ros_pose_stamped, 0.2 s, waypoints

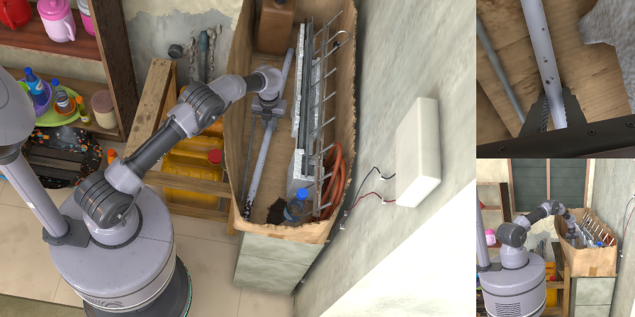R 524 -403 261, -2 -15 -99, -10 -98 16, 23. Camera -432 -326 1765, 47 1 -88, 15 -99 7
pose: {position: {x: 0.5236, y: -0.4031, z: 0.2612}, orientation: {x: 0.996, y: -0.050, z: -0.007, w: 0.078}}
gripper: {position: 0.0234}

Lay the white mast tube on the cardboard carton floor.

pose: {position: {x: 0.5244, y: -0.4033, z: 0.2612}, orientation: {x: 0.996, y: -0.050, z: -0.003, w: 0.078}}
gripper: {position: 0.0364}
